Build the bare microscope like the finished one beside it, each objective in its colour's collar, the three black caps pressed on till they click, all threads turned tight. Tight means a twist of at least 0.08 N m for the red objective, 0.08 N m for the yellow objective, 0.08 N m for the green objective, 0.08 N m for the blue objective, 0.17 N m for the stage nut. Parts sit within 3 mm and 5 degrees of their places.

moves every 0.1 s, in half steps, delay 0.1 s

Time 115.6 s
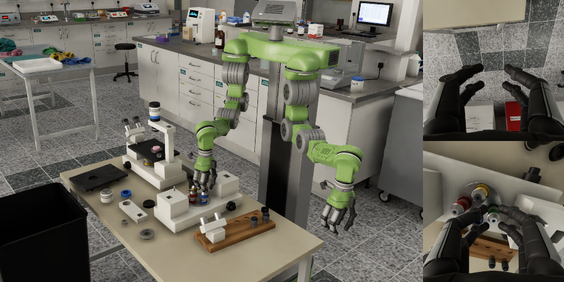C522 R496708634500600500550500587016t518484647i518516647m482516647r482484646e521656706 L607692539500600500585500553035t518525647i518475647m482475647r482525647e597646614

R501498502500376500500
R499498503500374500500
R500498504498374501500t500503500i500497500m500497500r500502501
R500500504500376500500t500506500i500495500m500495500r500504501
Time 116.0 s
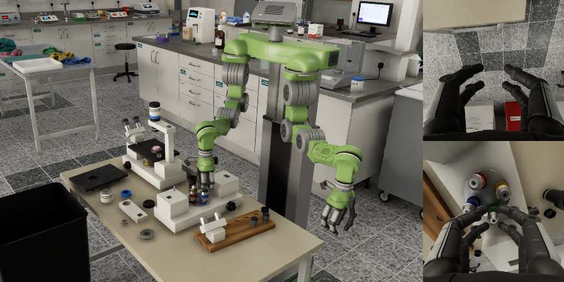C522 R496708634500600500463500593016t518484647i518516647m482516647r482484646e521655707 L607692539500600500585500553035t518525647i518475647m482475647r482525647e597645614

R502500504500374500500i500494500m500495500r500505500
R500500500500374500500t500506500i500494500m500494500r500506500
R501504502499382498500t500505500i500494500m500494500r500506500
R501502502499424498500t500505500i500494500m500494500r500506500
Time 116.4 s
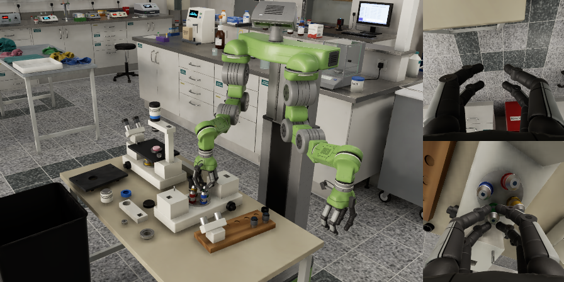C522 R496709634500600500405500530004t518490647i518510647m482511647r482488647e521651707 L607692539500600500585500553035t518525647i518475647m482475647r482525647e597645614

R499500503500476500500t500502499i500498499m500497499r500504499
R498498501500542500500t500507497i500490496m500490496r500510496
R499500498498592501500t500510496i500487494m500488494r500512494
R497500497498618501500t500516492i500478488m500479488r500521488
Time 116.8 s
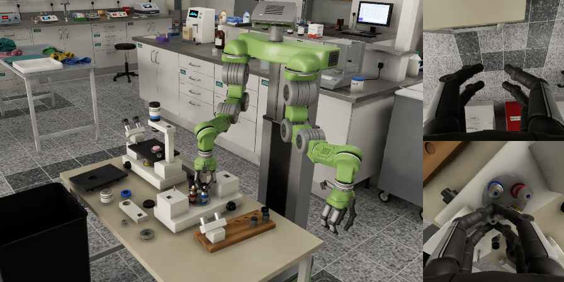C522 R495709634500600500400500509000t518494647i518506647m482506647r482493647e521650707 L607692539500600500585500553035t518525647i518475647m482475647r482525647e597645614

R495498498500622500500t500523487i500468479m500468480r500531480
R494498501500624500500t500523486i500467478m500468479r500531479
R494496501500622500500r500531480
R495496502499622503500
